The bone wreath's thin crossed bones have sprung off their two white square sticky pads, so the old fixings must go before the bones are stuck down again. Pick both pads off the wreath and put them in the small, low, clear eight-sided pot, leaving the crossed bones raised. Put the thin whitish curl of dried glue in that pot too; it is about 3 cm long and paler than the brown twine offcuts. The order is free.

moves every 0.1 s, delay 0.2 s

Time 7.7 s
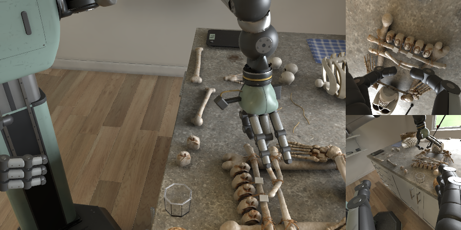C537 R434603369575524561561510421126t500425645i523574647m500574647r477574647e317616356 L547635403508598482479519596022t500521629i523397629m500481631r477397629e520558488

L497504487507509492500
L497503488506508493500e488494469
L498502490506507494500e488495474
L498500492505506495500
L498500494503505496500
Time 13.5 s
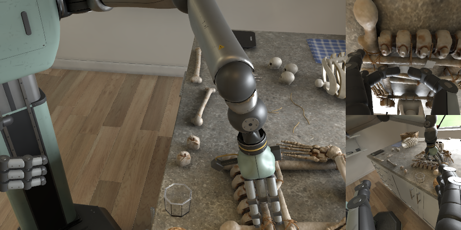C537 R434603369575524561561510421126t500425645i523574647m500574647r477574647e317616356 L552662391526597498505501600012t500517629i523421645m500487630r477421645e511566459

hold
hold
hold
L498494501
L495488501500501500500
L489481502498504498500
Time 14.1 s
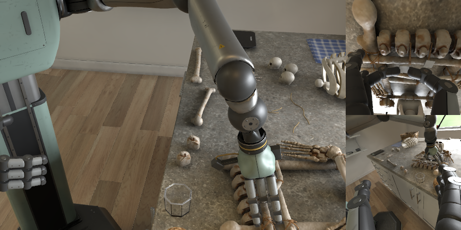C537 R434603369575524561561510421126t500425645i523574647m500574647r477574647e317616356 L552662392526597498505501600012t500517629i523421645m500487630r477421645e512566460

L482480503496508496500
L472486504492515493500e514494536
L463495504488522490500e517501546
L454501505488528488500e514503544
L446502504491532487500i500501500m500507497r500501500e509504533
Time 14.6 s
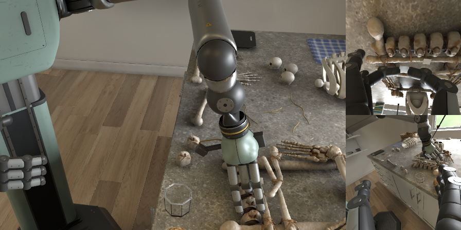C537 R434603369575524562561510421126t500425645i523574647m500574647r477574647e317616356 L543654392532594485523508597012t500517629i523421645m500487630r477421645e515561470

L442504503496532488500e505505518
L443505502500530489500e501501504
L449506501501527490500e499500495
L457508501501522491500
L472509502501515494500
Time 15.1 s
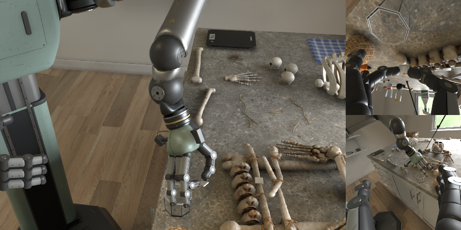C537 R434603369575524561561510421126t500425645i523574647m500574647r477574647e317616355 L514656393534583456573507568012t500516629i523423645m500487631r477423645e520562485

L485508502500508497500
L495504502
hold
hold
hold
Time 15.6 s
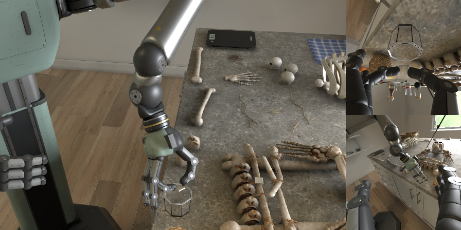C537 R434603369575524561561510421126t500425645i523574647m500574647r477574647e318616355 L504660394532581450585500553012t500516629i523423645m500487631r477423645e520564483

hold
hold
L500499500
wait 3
L497506504
L495512506
